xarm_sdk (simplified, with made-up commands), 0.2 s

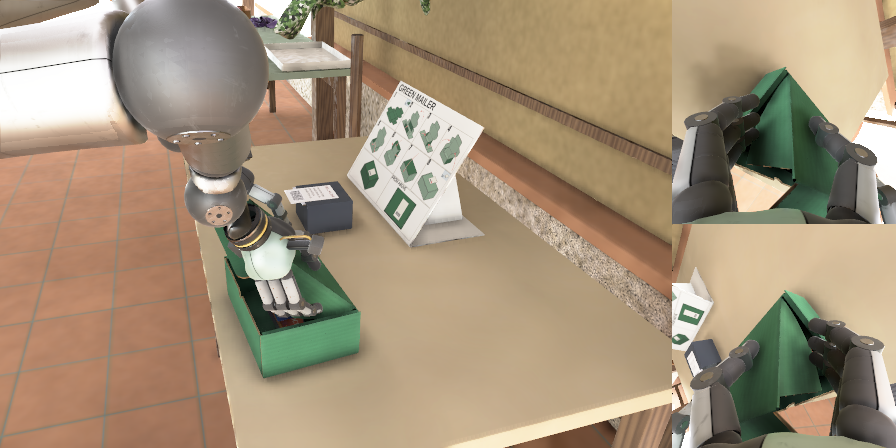R 560 -100 143, 57 16 -81, -50 -71 -50, 57, tips 0 -39 145, 23 36 146, 0 36 147, -23 38 147. L 558 103 145, 57 -16 -81, 51 -70 50, 57, tips 0 39 145, 23 -36 147, 0 -36 146, -23 -37 147. Base. Camera 318 -784 631, 34 81 -47, 92 -38 1
right.set_servo_cartesian([560.0, -100.1, 142.6, -148.4, -18.7, -46.7])
right.set_gripper_position(385)
right.move_thumb(0.0, -38.7, 145.0)
right.move_index(23.0, 36.1, 146.5)
right.move_middle(0.0, 36.1, 146.6)
right.move_ring(-23.0, 37.9, 147.3)
left.set_servo_cartesian([557.8, 102.8, 144.6, 148.4, -18.3, 47.3])
left.set_gripper_position(386)
left.move_thumb(0.0, 39.0, 145.2)
left.move_index(23.0, -36.1, 146.6)
left.move_middle(0.0, -35.9, 146.4)
left.move_ring(-23.0, -37.5, 146.5)
base.move(0.0, 0.0, 0.0)

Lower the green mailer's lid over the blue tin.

right.set_servo_cartesian([553.4, -110.0, 128.6, -142.9, -23.3, -48.8])
right.set_gripper_position(382)
right.move_thumb(0.0, -38.3, 145.0)
right.move_index(23.0, 36.4, 146.5)
right.move_middle(0.0, 36.2, 146.5)
right.move_ring(-23.0, 34.8, 146.7)
left.set_servo_cartesian([551.2, 105.0, 127.0, 142.9, -22.7, 49.3])
left.set_gripper_position(379)
left.move_thumb(0.0, 38.0, 145.4)
left.move_index(23.0, -36.4, 146.6)
left.move_middle(0.0, -36.3, 146.4)
left.move_ring(-23.0, -35.5, 146.5)
base.move(0.1, 0.0, 0.0)
